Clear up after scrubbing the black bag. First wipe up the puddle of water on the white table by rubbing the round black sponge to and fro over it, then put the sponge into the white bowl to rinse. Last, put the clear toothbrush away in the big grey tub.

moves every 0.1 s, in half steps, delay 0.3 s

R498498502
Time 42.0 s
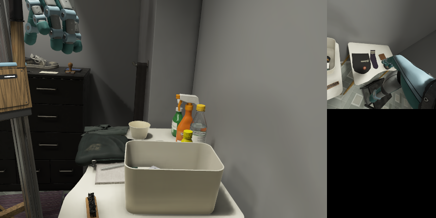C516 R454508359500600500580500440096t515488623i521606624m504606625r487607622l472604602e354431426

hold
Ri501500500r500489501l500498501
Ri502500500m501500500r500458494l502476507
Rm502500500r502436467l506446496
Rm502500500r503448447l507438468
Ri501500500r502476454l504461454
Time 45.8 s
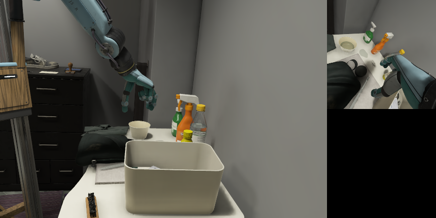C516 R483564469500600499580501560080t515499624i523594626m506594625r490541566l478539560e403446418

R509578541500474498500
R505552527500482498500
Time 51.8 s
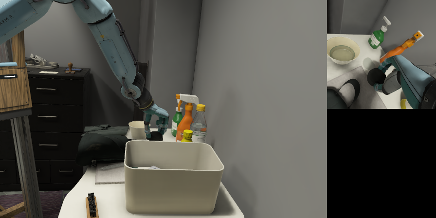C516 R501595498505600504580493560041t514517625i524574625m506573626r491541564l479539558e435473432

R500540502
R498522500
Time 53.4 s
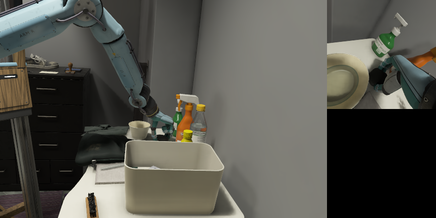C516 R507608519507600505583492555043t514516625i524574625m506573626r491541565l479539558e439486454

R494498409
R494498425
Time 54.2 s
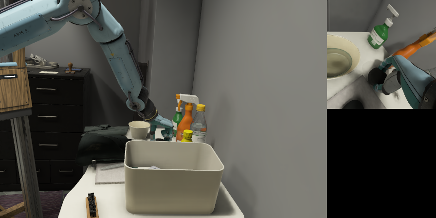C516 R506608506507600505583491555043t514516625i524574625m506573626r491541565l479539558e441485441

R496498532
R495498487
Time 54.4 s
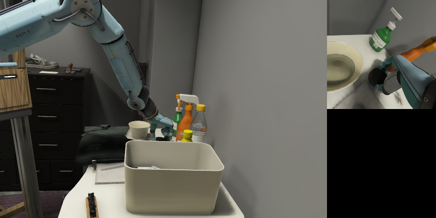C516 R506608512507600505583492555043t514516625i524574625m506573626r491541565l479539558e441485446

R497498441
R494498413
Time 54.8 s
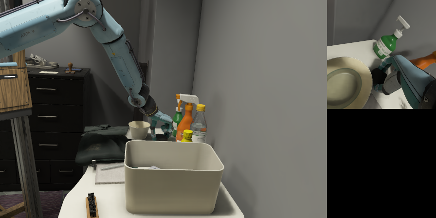C516 R506608520507600505583492555043t514516625i524574625m506573626r491541565l479539558e439486454

R495498469
R496500514
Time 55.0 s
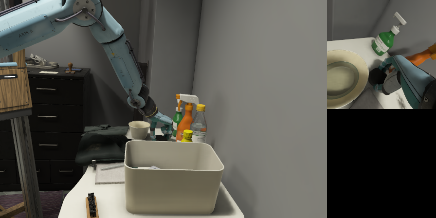C516 R506608514507600505583491555043t515516625i524574625m506573626r491541565l479539558e440485448

R497500558
R500500587
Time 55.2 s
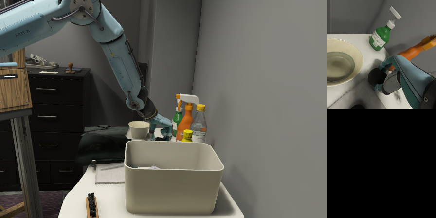C516 R505608507507600505583491555043t515516625i524574625m506573626r491541565l479539558e441484442

R499498593
R500498574
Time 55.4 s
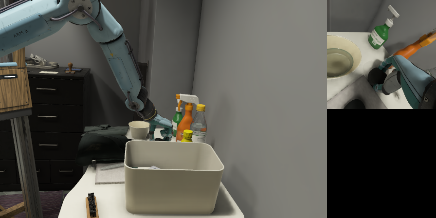C516 R505608506507600505583491555043t515516625i524574625m506573626r491541565l479539558e441484441

R498498532
R498498486
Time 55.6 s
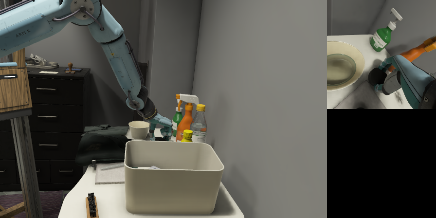C516 R505608512507600505583491555043t514516625i524574625m506573626r491541565l479539558e441485446

R497498441
R494498413e517496407
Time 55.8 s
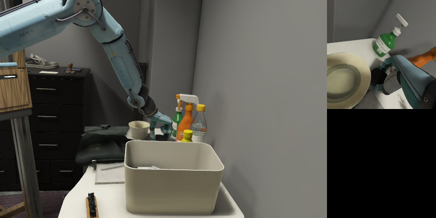C516 R505608519507600505583492555043t514516625i524574625m506573626r491541565l479539558e439486454

R496498409
R495500423
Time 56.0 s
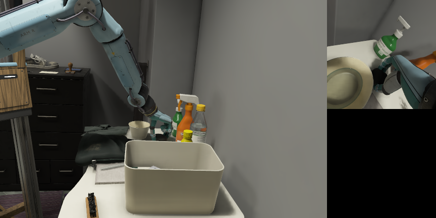C516 R505608520507600505583492555043t514516625i524574625m506573626r491541565l479539558e439486454

R496498451
R497498473
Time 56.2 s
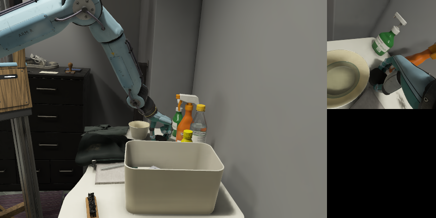C516 R505608514507600505583491555043t515516625i524574625m506573626r491541565l479539558e440485448

hold
hold
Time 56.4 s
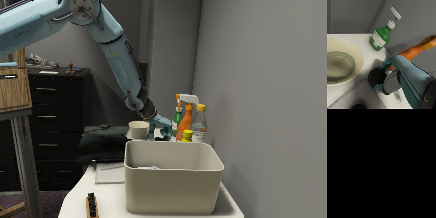C516 R505608507507600505583491555043t515516625i524574625m506573626r491541565l479539558e441485441

hold
hold
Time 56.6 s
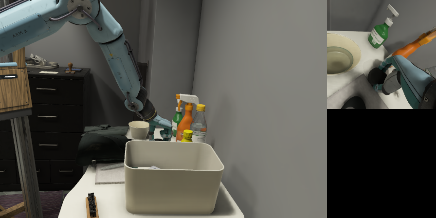C516 R505608504507600505583491555043t515516625i524574625m506573626r491541565l479539558e441484438

R496480500494502497500
R494458501490506497500
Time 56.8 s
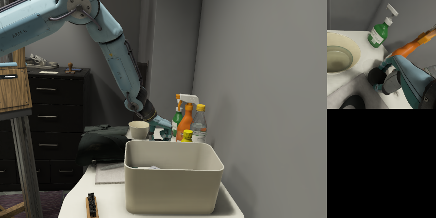C516 R505608504507600505583491555043t515516625i524574625m506573626r491541565l479539558e441484438

R487426505484512496500
R483406508480516496500
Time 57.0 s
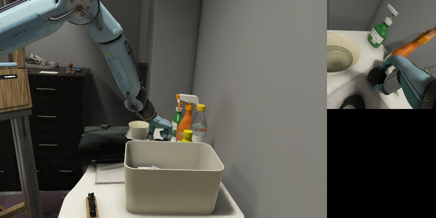C516 R505608504507600505583491555043t515516625i524574625m506573626r491541565l479539558e441484438

R473400521478518496500e385406646
R464408532476518495500e376424653
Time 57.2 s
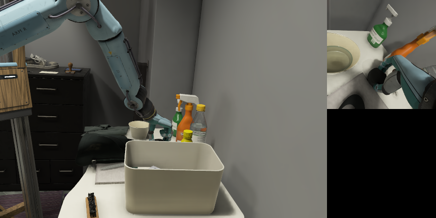C516 R505606504508600503584492554043t515516625i524574625m506573626r491541565l479539558e440482440

R456420547478518496500e374446655
R449442563479516494500e385468640
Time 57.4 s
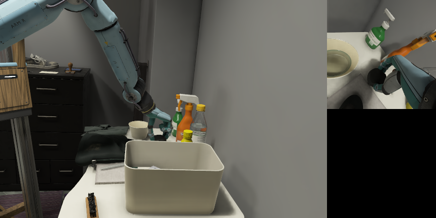C516 R504599504509600498586494551043t515516625i524574625m506573626r491541565l479539558e433474449

R443460574479516494500e409486612
R434480585477516493500e434500585
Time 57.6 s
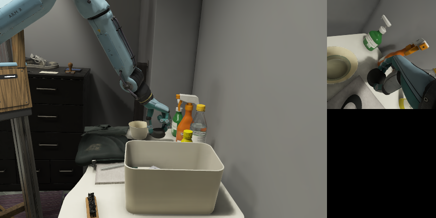C516 R501592505509599491588496547042t515516625i524574625m506573626r491541565l479539558e424468460

R425492594474520495500e463512562
R423510592476518497500e491524543
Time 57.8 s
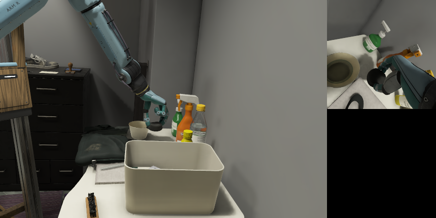C516 R498587509510598485590497543042t515516625i524574625m506573626r491541565l479539558e414464472

R435530577482514498500e506532537
R456544551
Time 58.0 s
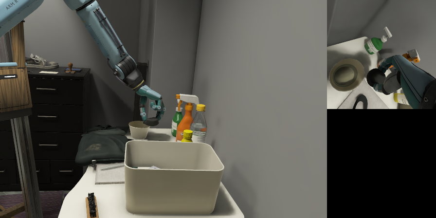C516 R494584515512597479592497539042t515516625i524574625m506573626r491541565l479539558e408464479

R475548527
R489538511
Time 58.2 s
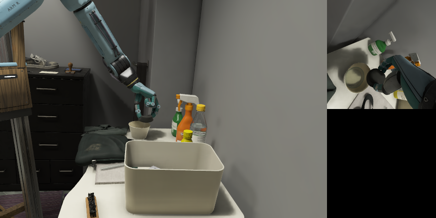C516 R487585523511595472594499534042t515516625i524574625m506573626r491541565l479539558e406465483

R496524502
hold
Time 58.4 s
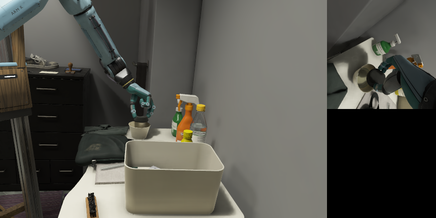C516 R483588528511594468595500532042t515516625i524574625m506573626r491541565l479539558e407468486

hold
hold
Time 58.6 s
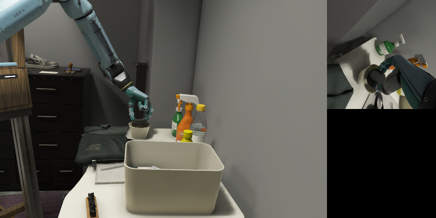C516 R482592529511594467595500531042t515516625i524574625m506573626r491541565l479539558e408470488

hold
Rt500502500i500499500m500500499
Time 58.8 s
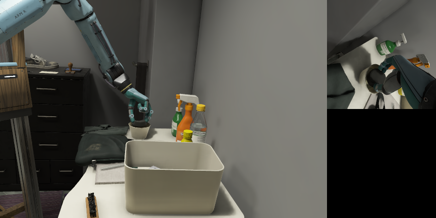C516 R482593529511594467595500531042t515516625i524574625m506573626r491541565l479539558e408471489

Rt500496500i500506500m500507500r500500501l500500501
Rt500490500i500513500m500515500
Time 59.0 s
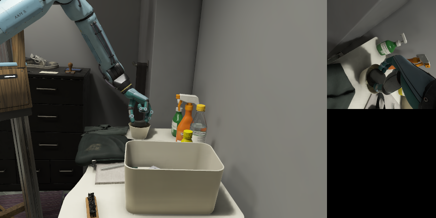C516 R482593529511594467595500531042t515516625i524574625m506573626r491541565l479539558e408471489

Rt500489500i500515500m500515500l500500501
Rt501490499i499512499m500513499
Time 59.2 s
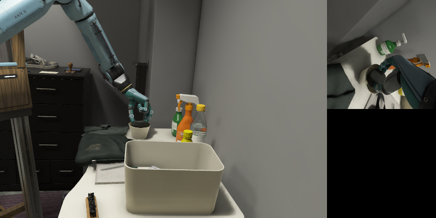C516 R482593529511594467595500531042t515516625i524574625m506573626r491541565l479539558e408471489

Rt501495499i500505499m500505499
Ri500501500
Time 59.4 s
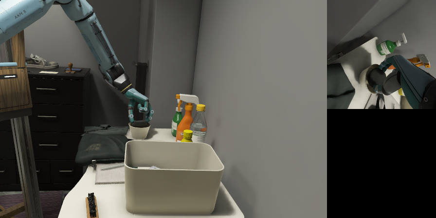C516 R482593529511594467595500531054t515511625i524580626m506580626r491541565l479539559e408471489

Rm500499500
Rt500501500
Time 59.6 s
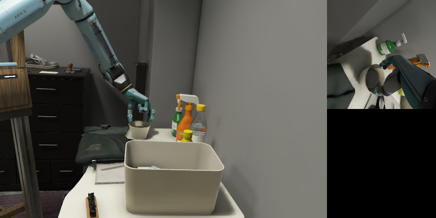C516 R482593529511594467595500531070t515505625i524589626m506589626r491541566l479539559e408471489

hold
R498486500
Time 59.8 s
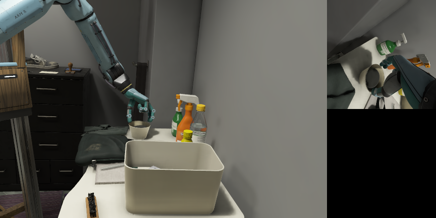C516 R482593529511594467595500531073t515503624i524591625m507591625r491541566l479539559e408471489

R498466500
R498448500
